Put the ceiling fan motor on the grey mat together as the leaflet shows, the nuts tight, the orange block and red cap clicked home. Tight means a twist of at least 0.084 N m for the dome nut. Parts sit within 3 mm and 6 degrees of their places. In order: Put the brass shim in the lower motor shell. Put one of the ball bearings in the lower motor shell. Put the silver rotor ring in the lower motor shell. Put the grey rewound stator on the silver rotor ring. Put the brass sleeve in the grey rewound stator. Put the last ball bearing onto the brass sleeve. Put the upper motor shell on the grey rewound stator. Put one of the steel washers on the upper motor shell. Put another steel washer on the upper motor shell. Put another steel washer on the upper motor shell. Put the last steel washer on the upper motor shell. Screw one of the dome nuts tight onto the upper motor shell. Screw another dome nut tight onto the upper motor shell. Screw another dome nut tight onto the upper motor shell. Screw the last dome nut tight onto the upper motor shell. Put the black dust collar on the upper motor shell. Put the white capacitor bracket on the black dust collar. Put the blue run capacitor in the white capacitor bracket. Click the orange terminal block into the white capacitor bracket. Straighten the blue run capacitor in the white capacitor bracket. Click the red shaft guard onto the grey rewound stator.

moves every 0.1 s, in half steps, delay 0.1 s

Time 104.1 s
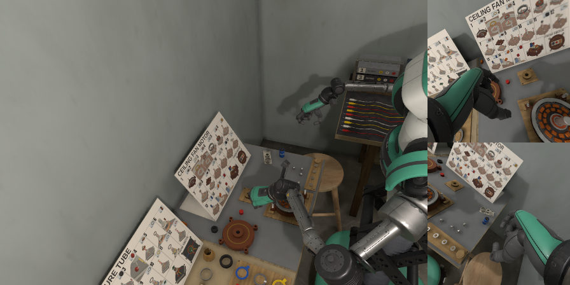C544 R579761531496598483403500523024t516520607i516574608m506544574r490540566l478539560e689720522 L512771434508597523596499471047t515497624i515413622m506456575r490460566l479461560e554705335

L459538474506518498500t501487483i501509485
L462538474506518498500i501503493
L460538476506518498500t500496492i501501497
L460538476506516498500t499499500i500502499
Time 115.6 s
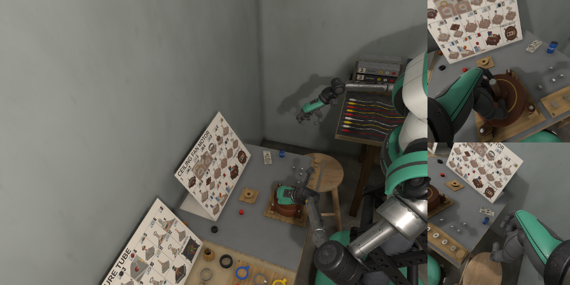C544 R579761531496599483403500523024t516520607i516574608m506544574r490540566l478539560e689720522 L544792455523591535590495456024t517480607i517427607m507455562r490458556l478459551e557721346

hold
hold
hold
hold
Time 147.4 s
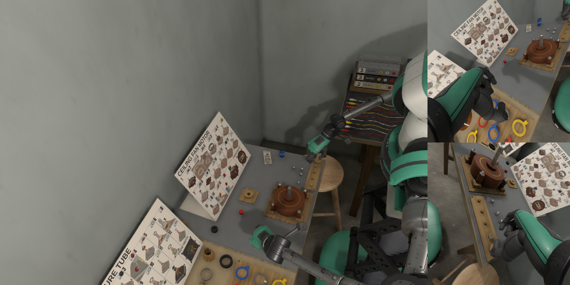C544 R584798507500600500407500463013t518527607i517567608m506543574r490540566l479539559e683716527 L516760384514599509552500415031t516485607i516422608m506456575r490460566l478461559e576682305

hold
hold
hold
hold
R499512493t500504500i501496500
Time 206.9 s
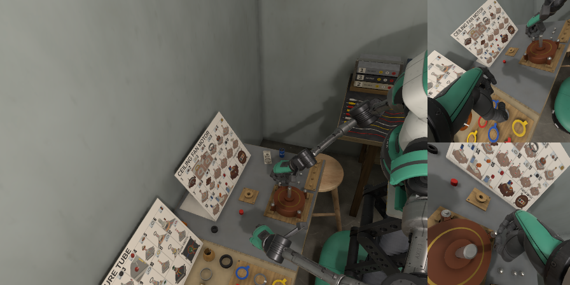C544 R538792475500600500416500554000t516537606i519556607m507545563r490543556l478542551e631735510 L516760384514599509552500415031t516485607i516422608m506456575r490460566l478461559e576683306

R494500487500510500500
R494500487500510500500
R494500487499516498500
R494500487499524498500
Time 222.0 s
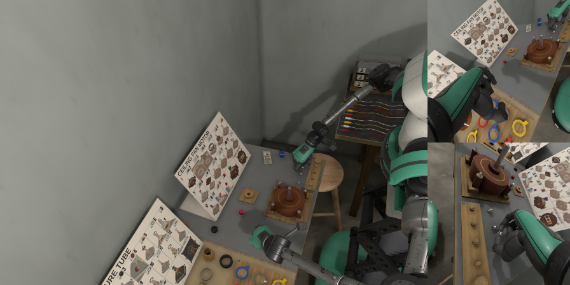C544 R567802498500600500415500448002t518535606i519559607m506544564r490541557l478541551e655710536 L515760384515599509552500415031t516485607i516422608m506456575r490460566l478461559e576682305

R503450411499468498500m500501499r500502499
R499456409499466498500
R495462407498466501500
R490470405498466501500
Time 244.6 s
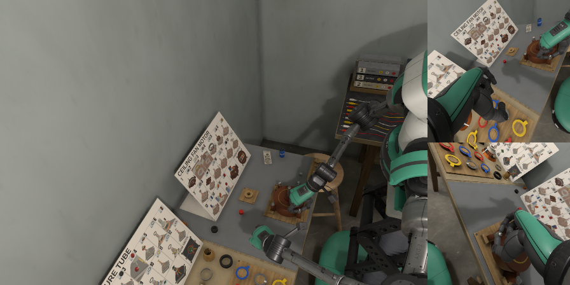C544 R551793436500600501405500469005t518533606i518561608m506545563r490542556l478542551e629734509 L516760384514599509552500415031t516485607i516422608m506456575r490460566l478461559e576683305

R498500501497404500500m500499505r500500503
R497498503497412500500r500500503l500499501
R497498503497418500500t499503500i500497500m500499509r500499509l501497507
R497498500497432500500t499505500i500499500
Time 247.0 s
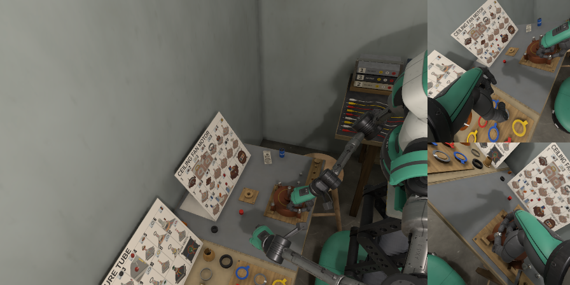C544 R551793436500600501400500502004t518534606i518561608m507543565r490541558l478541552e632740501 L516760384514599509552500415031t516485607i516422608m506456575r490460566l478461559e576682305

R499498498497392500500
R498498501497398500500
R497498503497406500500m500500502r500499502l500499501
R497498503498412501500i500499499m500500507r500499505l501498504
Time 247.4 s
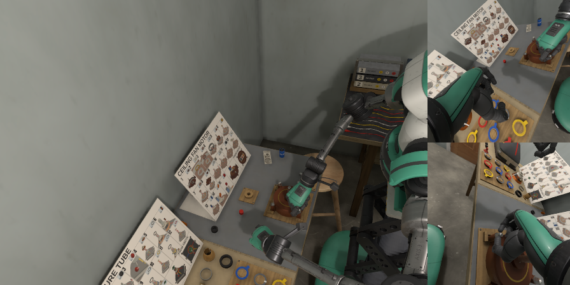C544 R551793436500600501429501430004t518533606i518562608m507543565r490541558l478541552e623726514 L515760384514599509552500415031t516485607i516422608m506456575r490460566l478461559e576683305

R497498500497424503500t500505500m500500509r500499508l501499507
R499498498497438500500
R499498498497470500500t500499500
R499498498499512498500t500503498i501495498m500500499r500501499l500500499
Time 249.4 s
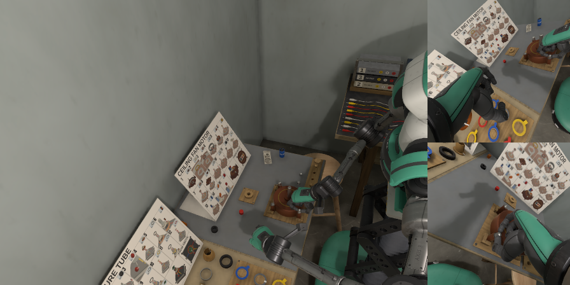C544 R551793436500600500407500536002t519535606i518560608m507543564r490541558l478540553e632744493 L516761384515599509552500415031t516485607i516422608m506456575r490460566l478461559e576683305

R500500500498386501500t499499500
R499500498497390500500
R499500498497394500500
R497498503497400500500m500500501
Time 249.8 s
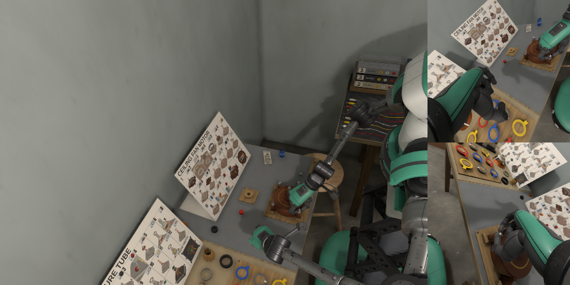C544 R551793436500600501410501456004t518534606i518561608m507543565r490541558l478540553e628732511 L515760384514599509552500415031t516485607i516422608m506456575r490460566l478461559e576683305

R495498504497410500500m500500503r500500502l501500502
R496498501497416500500t499501500i500498500m499500509r500499508l501499507
R497498500497428500500t500505500i500499500
R499498498497442500500t500502500l500500504
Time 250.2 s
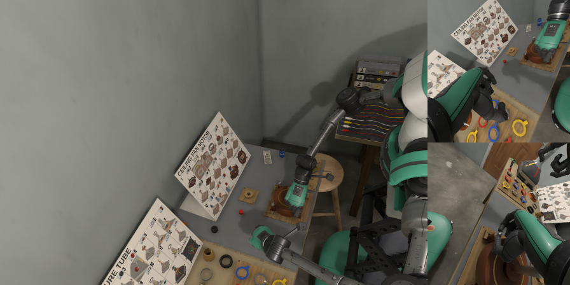C544 R551793436500600501458501409004t518533606i518561608m506543569r490540561l479539556e615719515 L515761384514599509552500415031t516485607i516422608m506456575r490460566l478461559e576683305

R500498497498464501500t500503498i500496498m500501501r500500501l500501500
R500498497t500507496i501492496m500500498r500500498l500501498
Rt501510494i502490494m500500497r500500497l501500497
Rt501509495i502491495m500500497r500500497l501500497
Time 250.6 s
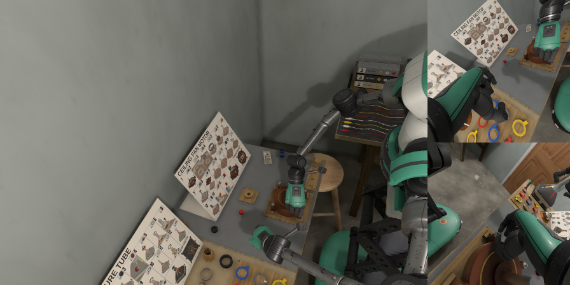C544 R551793436500600500485500401001t518535606i518560607m506543573r490540565l479539559e612719512 L515761384515599509552500415031t516485607i516422608m506456575r490460566l478461559e576683305

Rt501509495i502490495m500500497r500500497
R500498500500516500500m500500497r500500497l500500498
R500498500500536500500m500500497r500500497l500500498
R501500502502556499500m500500497r500500497l500500498
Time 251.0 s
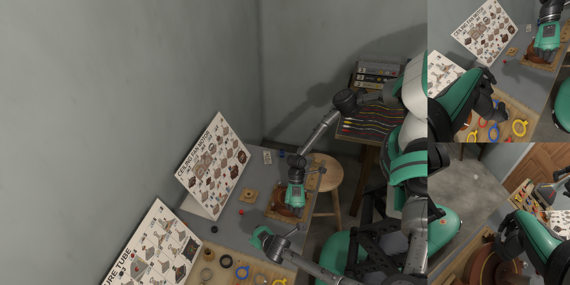C544 R550793436500600500481500402001t519535606i519559608m506543569r491540561l479539555e612719512 L515761384515599509552500415031t516485607i516422608m506456575r490460566l478461559e576683305

R501500502502572499500e535514518
R503500500499582498500t500511494i502490494m500500497r499501498l500501498
R504500499499588498500t500512494i502489494
R504500499502592499500m500501498
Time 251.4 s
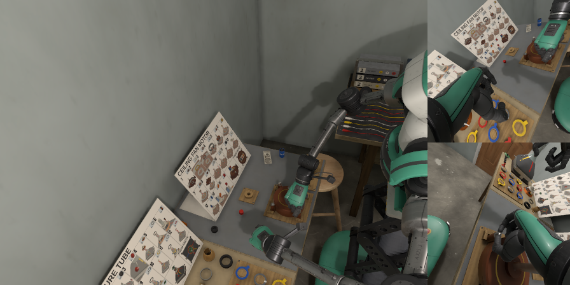C544 R550793436500600500436500423001t518535606i519559608m506543565r490540558l479540553e619722516 L515760384515599509552500415031t516485607i516422608m506456575r490460566l478461559e576682305

R503500500502602499500i502488493r500501499l500501499
R503500500503610500500e537570432
R501500502503614500500
R501500502502614499500m500501499r500501499l500501499
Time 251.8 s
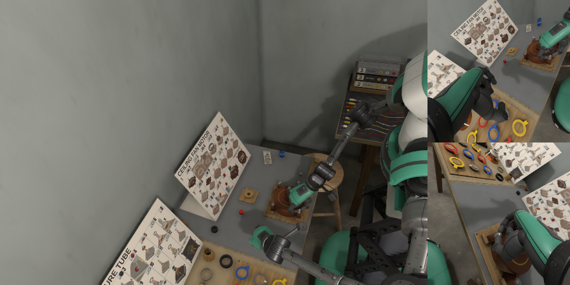C544 R551793436500600499400500496001t518536606i518559608m506544563r490541557l478541552e631739502 L516761384515599509552500415031t516485607i516422608m506456575r490460566l478461559e576683305

R501500502502612499500e494540394
R501500502503600497500t501510495i502490495
R501500502503532497500t501504498i501496498
R501500502502454499500t500500499i500501500m500499501r500499501l500499501
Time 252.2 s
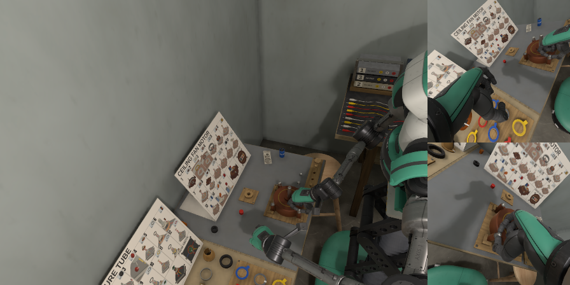C544 R551793436499600499420500560002t518535607i518559608m506545562r490542556l478542551e630745486 L516760384514599509552500415031t516485607i516422608m506456575r490460566l478461559e576683305

R500500503500408500500t500499500i500502500e507472592
R500500503500392500500t500498500i500503500
R500502503500388500500
R500502500497388500500e478436587
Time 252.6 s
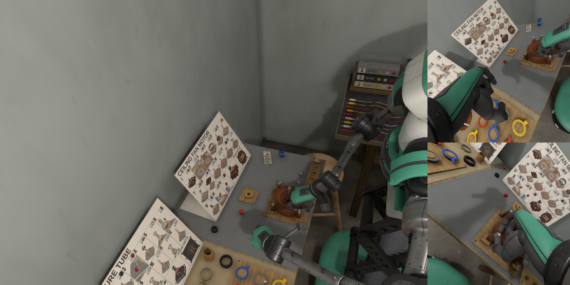C544 R551792436500600500401500512004t518534607i518561608m506544563r490541557l478541552e631740500 L516760384514599509552500415031t516485607i516422608m506456575r490460566l478461559e576682305

R500500497497392500500
R498500501497398500500m500499504r500500502l500500501
R498500501497404500500m500500506r500499506l501497503
R497498503497412500500m500499507l501498505
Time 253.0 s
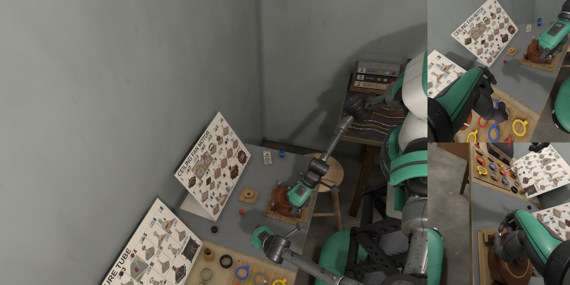C544 R551793436500600501422501438005t518533606i518562608m506544564r490541558l478541552e623726514 L515761384514599509552500415031t516485607i516422608m506456575r490460566l478461559e576682305

R497498503498418501500t500502500i500497500m500500507r500500507l501499507
R497498500498430501500t499505500i500495500
R499498498497446500500i500499500
R499498498499484498500t500500499i500498499
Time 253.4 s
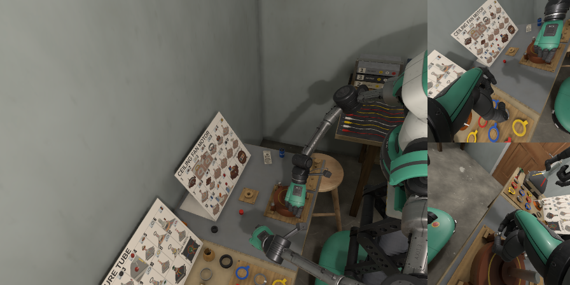C544 R551793436499600501470500404002t518534607i518560609m506543573r490540566l479539559e613717514 L515761384515599509552500415031t516485607i516422608m506456575r490460566l478461559e576682305

R500500500499524498500t501504497i501494496m500500499r500500498l500500498
R503500500502556499500t501509494i502490494m500500497r500500497e538524516
R503500500502576499500t501507496i502492496m500500497r500500497l501500497e562552510
R504500499500588500500m500500497r500500497l501501497
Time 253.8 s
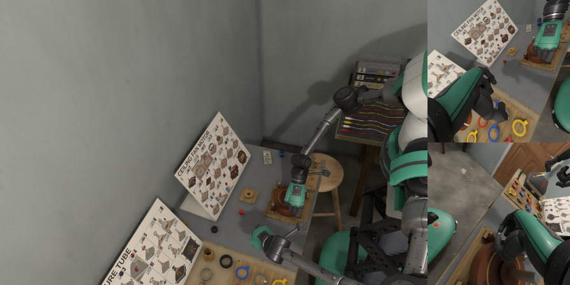C544 R550793436500600500461500408001t518535606i518559608m506543572r490540565l479539558e615719515 L515761384515599509552500415031t516485607i516422608m506456575r490460566l478461559e576682305

R504500499500594500500t501508496i501491495m500500497r500500497
R504500499502598499500t501510495i501489494m500500497r500500497l500500498
R504500499502606499500i502488493m500500497r500500497l500500498
R503500500503612500500t501510495m500500497l500500498
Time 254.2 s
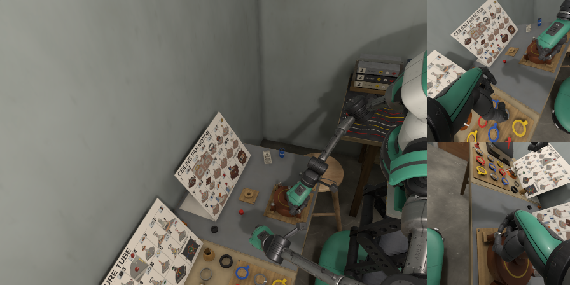C544 R551793436501600500412501453001t518535606i518559608m506543568r490540561l479540555e628732511 L515760384515599509552500415031t516485607i516422608m506456575r490460566l478461559e576683305

R503500500503614500500t501511495i503487493m500500497r500501497l500501498e520558404
R503500500503614500500m500500497l500501498e498540402
R502500499503612500500e483526399
R500500497503584500500t500508496i498492495m500501499
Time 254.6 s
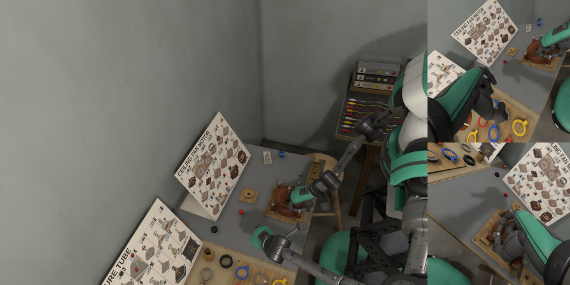C544 R551793437500600499409500542001t518535606i523558608m506543564r491541558l479541552e632745488 L516760384514599509552500415031t516485607i516422608m506456575r490460566l478461559e576682305

R499500498502508499500t501502499i498498499m500500501r500500501l500500501
R500502500500438500500t501499499i499502500
R500502503500402500500t501498500i500503500e506470597
R500500503500390500500
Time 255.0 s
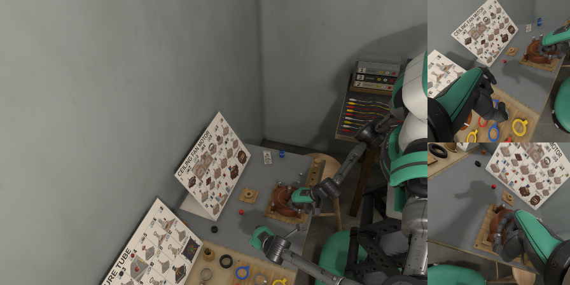C544 R551793436500600500410500544002t518534606i521558608m506543564r491541558l478541553e632745490 L515761383515599509552500415031t516485607i516422608m506456575r490460566l478461559e576682305

R500500500498388501500
R500500497497388500500t500499500e471436585
R499498498497392500500t500500499i500501500m500500501l500499500
R497498500497396500500t500500499m500500502r500499501l500499501
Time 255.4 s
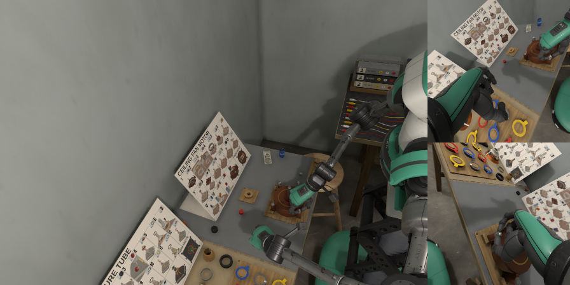C544 R551793436500600501406500465004t518533606i521561608m506543565r491541558l478541553e629734509 L516761384515599509552500415031t516485607i516422608m506456575r490460566l478461559e576682305

R496498501497406500500t500500501i499501500m500500503r500500502l500500502
R495498504497414500500i498500500m500500505r500500502l500500503
R497498500497422500500t499504501i498495500m500500508r499500507l501499506
R497498497497434500500t499505500
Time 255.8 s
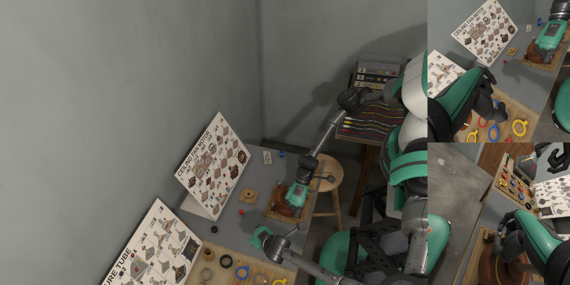C544 R551793436500600501451501413005t518533607i520562608m506543568r491541560l478540555e617720515 L515760384514599509552500415031t516485607i516422608m506456575r490460566l478461559e576683305

R500498497497460500500i499500500
R500498500498502501500t500502497i500497497m500501500r500500501
R501500502500538500500t501507495i501492495m500500497r500500497l500500497e521506514
R501500502502564499500t501509494i502490494
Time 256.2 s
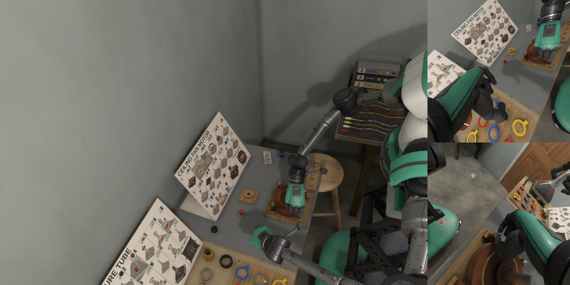C544 R550793436500600500477500403002t517535607i518560608m506543574r490540566l479539560e613719513 L515761384515599509552500415031t516485607i516422608m506456575r490460566l478461559e576683305

R503500500502578499500t501508496i502491495m500500497r500500497l501500497e541526513
R504500499500584500500t501508496i502490495m500500497r500500497l501501497
R504500499500590500500t501509495i502489494m500500497
R504500499500598500500t501510495i502488493m500500497r500500497l500500498
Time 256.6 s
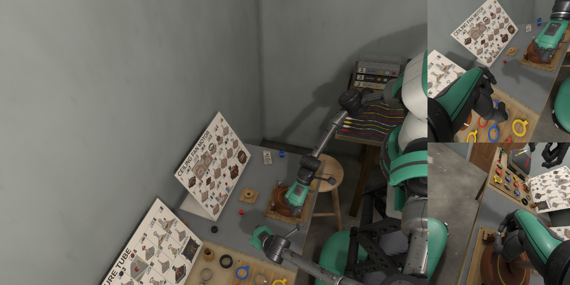C544 R550793436500600500431501428001t518536606i518560608m506544570r490540562l479539556e621724515 L515761384515599509552500415031t516485607i516422608m506456575r490460566l478461559e576683305

R503500500500606500500t501511494i503487493m500500497r500501497l500500498
R502500499503612500500m500500497l500500498e529564421
R502500499503614500500
R502500499503614500500m500500497r500501498l500501498e499546396
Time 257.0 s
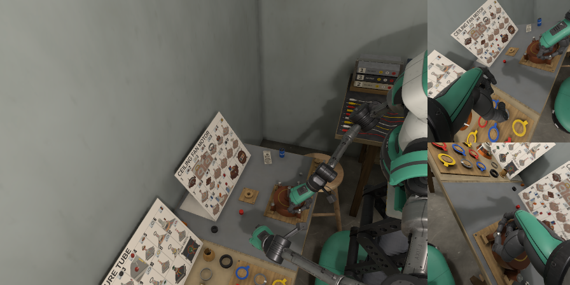C544 R551793437500600499400500496000t518536606i523558608m506543566r490541559l479540553e631738504 L516760384514599509552500415031t516485607i516422608m506456575r490460566l478461559e576682305

R502500499502610499500
R502500499502570499500t501507497i497493496m500500499r500500499
R500500500503494500500t500501500i499500500m500500502r500499501l500499501
R498500501503428500500t501499500i501501500e504480572
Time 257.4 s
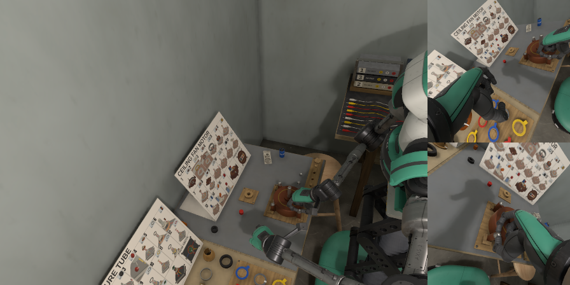C544 R551793436500600499421501562001t517535606i523558608m506543564r490541557l478541551e631746485 L515761384515599509552500415031t516485607i516422608m506456575r490460566l478461559e576683305

R498500501500398500500t500498500i502502500r500500501
R498500501497390500500t500498500i501502500
R500500500497388500500e485442594
R499498498498388501500i498502500m500500503r500500503l501500503
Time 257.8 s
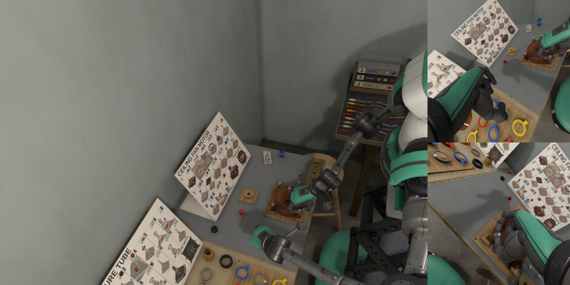C544 R551793436500600500400500502003t517533606i524560608m506544566r490541558l478540553e631740502 L516760384514599509552500415031t516485607i516422608m506456575r490460566l478461559e576683305

R499498498498392501500i496502500m500500506r500500504l501499504
R497498500497398500500i496501500m500500506l500500502
R497498503497408500500m500500505r500500502l500500502
R494498502497414500500i498500500r500500502l500500502
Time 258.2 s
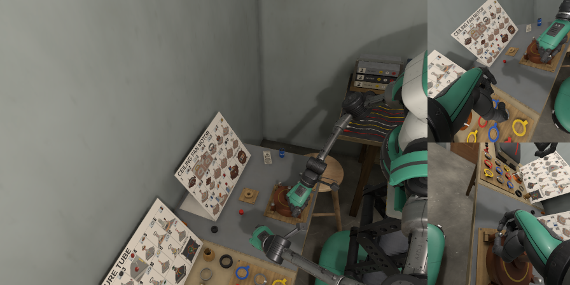C544 R551793436500600502429501430005t517533606i520562608m506543571r490541562l479539556e622725515 L515760384514599509552500415031t516485607i516422608m506456575r490460566l478461559e576683305

R497498500497424500500t500505500i499495500m500500502r500499504l501500504
R497496497496438501500i499500500
R500498497497458500500
R499498498499480498500t500501498i500497498
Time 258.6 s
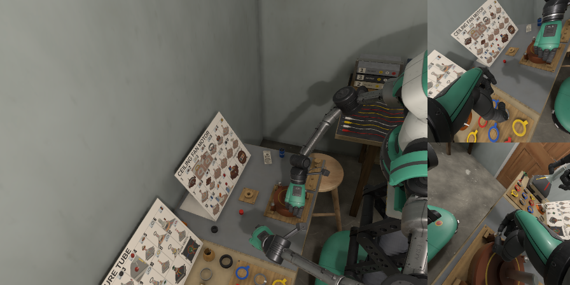C544 R551793436500600500477500403002t517535607i518560609m506543574r490540565l479539559e612718513 L515761384515599509552500415031t516485607i516422608m506456575r490460566l478461559e576683305

Rt501502498i501495498m500500498r500501498l500500498
R500500497500500500500m500500497
Rm500500497r500500497l500500497
Rt500504498i500496498m500500497r500500497
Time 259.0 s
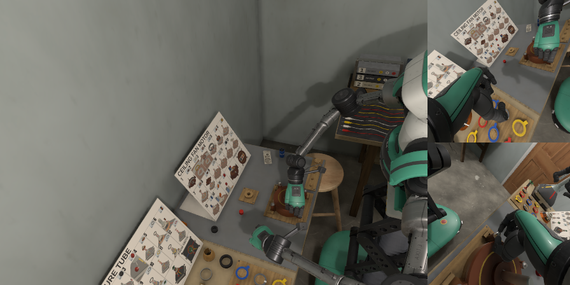C544 R550792436500600500485500401002t518535606i519559608m506543572r490541564l479539558e611718512 L515761384515599509552500415031t516485607i516422608m506456575r490460566l478461559e576683305

R503500500500510500500t500505498i500495498m500500497l500500498
R501500502500528500500t501506498i501494498m500500497r500500497l501501498
R501502502502550499500i501494497m500500497l501501498e528510519
R503502500502570499500t501507497i501493497m500500497r499500497l500501498e554538513
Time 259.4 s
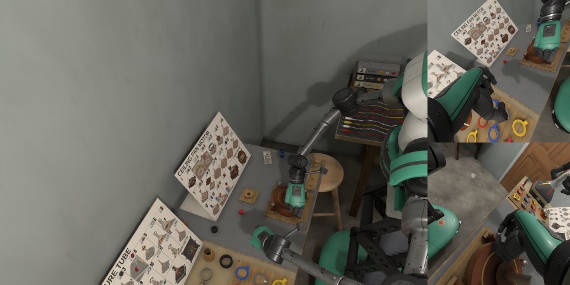C544 R550792436500600500476500403002t517535606i518559608m506543569r491540561l479540556e612718513 L515761384515599509552500415031t516485607i516422608m506456575r490460566l478461559e576683305

R504502502500584500500i501492496m500500497l500500498
R504502502500592500500t501509496r500501498l500500498e565560489
R503502500502596499500i502491495m500501498l500501498
R503502500502604499500t502510495i502490495
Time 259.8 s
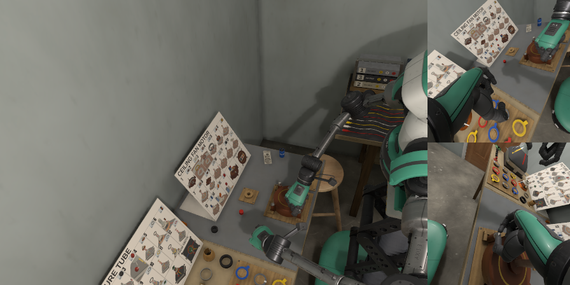C544 R551793436501600500421500439002t517535606i518559608m506543565r490541558l479541553e627731512 L515761384515599509552500415031t516485607i516422608m506456575r490460566l478461559e576682305

R503502500503610500500r499502499
R503502500503614500500t503511494i502489494e527562412
R503502500503614500500
R503502500503612500500t504512493i502488493e488532399
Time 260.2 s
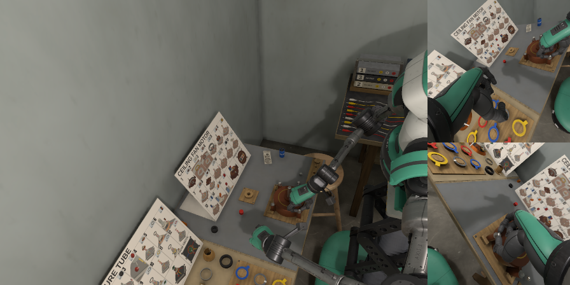C544 R551792437500600499400501504002t515535606i518559608m506544564r490542557l478542552e633741500 L516760384515599509552500415031t516485607i516422608m506456575r490460566l478461559e576683305

R502500499503604500500t504511495i502490495r500500499
R500500497504540499500t502504498i501496498
R499500496502462499500t500499500i500501500r500500501
R497502497500412500500i499502500r500500501e502476588
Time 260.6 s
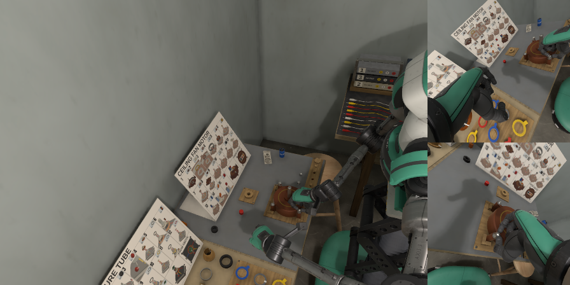C544 R552792437499600500421500561001t515535606i519558607m506544564r490542556l478542552e632746484 L515760384514599509552500415031t516485607i516422608m506456575r490460566l478461559e576682306

R497502500500392500500t500497500i500502500
R498500501500388500500t500498500
R500498500497386500500
R499498498497390500500e460428575
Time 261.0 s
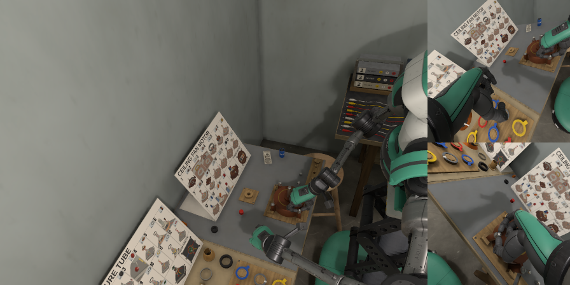C544 R551793436500600501400500494005t515533606i519561608m506544564r490542557l478542552e632739503 L515760384515599509552500415031t516485607i516422608m506456575r490460566l478461559e576683305

R498498501497394500500
R497498503497402500500m500500501l500500501
R495498504498408501500t501500500m500499503r500500502
R494498502498416501500i499500500l500500501
